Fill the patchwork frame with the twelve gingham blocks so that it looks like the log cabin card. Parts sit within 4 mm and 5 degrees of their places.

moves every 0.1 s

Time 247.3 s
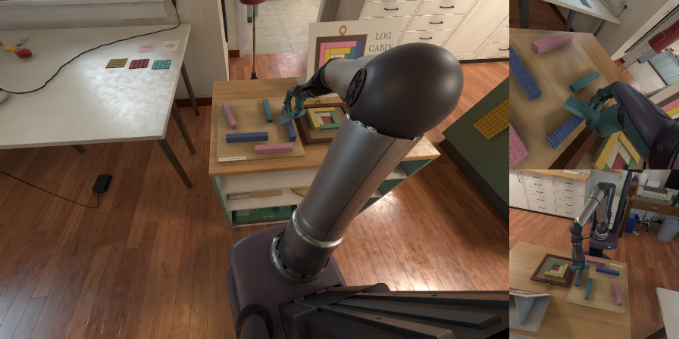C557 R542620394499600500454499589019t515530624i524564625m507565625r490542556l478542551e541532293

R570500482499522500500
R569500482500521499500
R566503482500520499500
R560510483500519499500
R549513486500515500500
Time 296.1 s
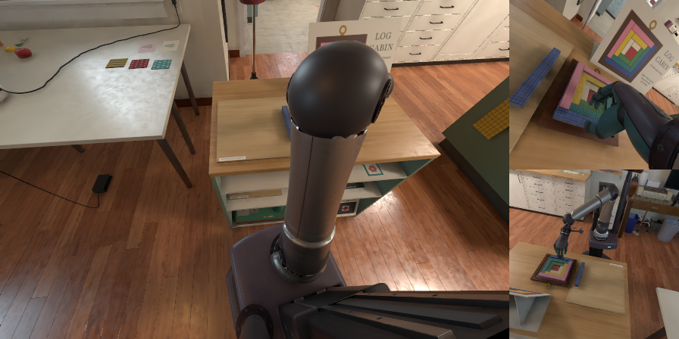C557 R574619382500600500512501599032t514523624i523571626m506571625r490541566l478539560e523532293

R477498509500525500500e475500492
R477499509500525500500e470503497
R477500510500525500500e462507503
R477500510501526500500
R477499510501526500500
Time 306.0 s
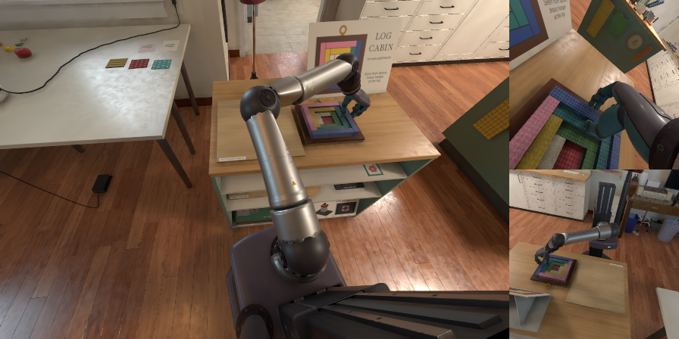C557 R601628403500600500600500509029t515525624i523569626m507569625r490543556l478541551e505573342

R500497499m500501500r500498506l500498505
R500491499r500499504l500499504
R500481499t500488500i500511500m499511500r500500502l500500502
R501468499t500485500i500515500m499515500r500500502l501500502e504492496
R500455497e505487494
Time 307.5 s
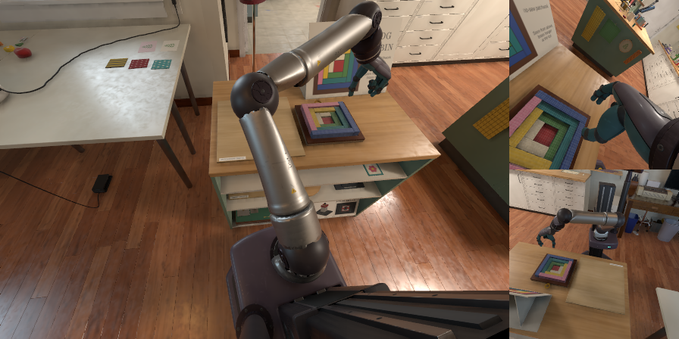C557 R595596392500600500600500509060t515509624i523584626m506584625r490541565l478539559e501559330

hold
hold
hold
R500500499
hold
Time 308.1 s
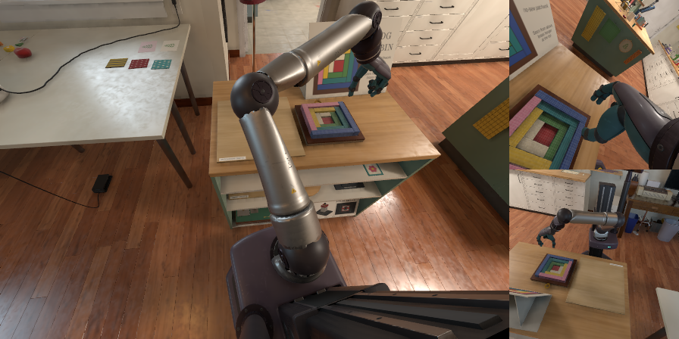C557 R595596392500600500600500509060t515509624i523584626m506584625r490541565l478539559e501559330

done
